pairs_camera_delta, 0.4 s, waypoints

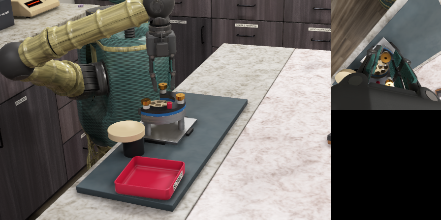R -7 -81 1538, 5 91 40, 99 -9 8, 33. Camera 1700, -5 -92 -40

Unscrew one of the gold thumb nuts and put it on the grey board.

position x=+0 y=+0 z=+0 rotation rx=+2.6 ry=+46.0 rz=+20.2
